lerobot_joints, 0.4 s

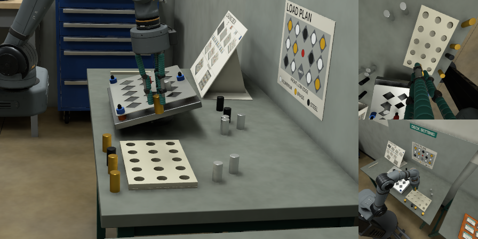R joints 83 -69 18 95 -17 69 -6, 463 -243 989, 15 -1 -99, -46 -89 -6, 24. Torso joints 696. Base. Camera 224 -1792 1483, 18 93 -33, 98 -18 5
{"j1.pos": 83.1, "j2.pos": -69.1, "j3.pos": 17.6, "j4.pos": 94.8, "j5.pos": -17.2, "j6.pos": 69.3, "j7.pos": -6.2, "grip.pos": 19, "t1.pos": 696.4, "forward.pos": 0.0, "left.pos": 0.0, "turn_left.pos": 0.0}

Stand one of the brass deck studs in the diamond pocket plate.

{"j1.pos": 74.3, "j2.pos": -75.5, "j3.pos": 11.6, "j4.pos": 96.3, "j5.pos": -20.0, "j6.pos": 70.7, "j7.pos": 9.3, "grip.pos": 12, "t1.pos": 696.4, "forward.pos": 0.0, "left.pos": 0.0, "turn_left.pos": 0.0}
